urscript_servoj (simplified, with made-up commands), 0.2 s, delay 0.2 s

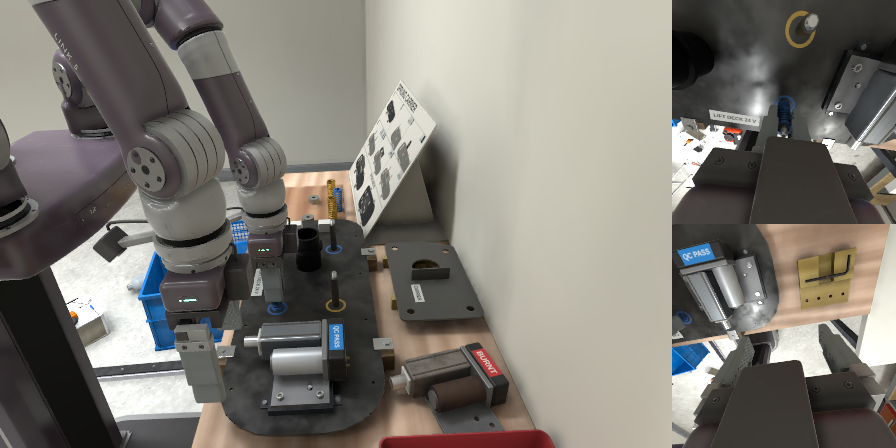R joints 24 24 16 114 -1 26 -24, 376 -333 146, 0 -1 -100, 1 -100 1, 94. L joints -39 47 21 84 0 28 39, 398 -85 41, 0 0 -100, 1 -100 0, 19. Torso joints 762. Base. Camera 511 -698 497, -1 88 -48, 100 -2 -5
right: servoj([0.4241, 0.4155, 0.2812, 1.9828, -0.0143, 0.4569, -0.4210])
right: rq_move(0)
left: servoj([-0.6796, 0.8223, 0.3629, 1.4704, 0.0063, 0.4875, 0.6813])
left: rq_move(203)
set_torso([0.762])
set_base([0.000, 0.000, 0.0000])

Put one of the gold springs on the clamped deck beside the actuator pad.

left: servoj([-0.6803, 0.8235, 0.3619, 1.4683, 0.0061, 0.4903, 0.6822])
left: rq_move(162)
set_base([0.000, 0.000, -0.0002])
